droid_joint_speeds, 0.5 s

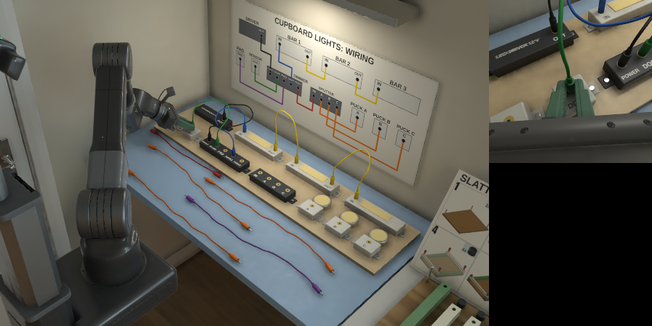R joints -47 69 72 -75 52 130, 652 366 55, 71 -35 -61, -44 -90 0, 11. Torso joints 502. Camera -469 -954 1233, 57 54 -61, 69 -72 1

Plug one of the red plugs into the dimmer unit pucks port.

[-0.04, -0.06, 0.05, 0.03, 0.02, 0.00, 0.78, 0.001]
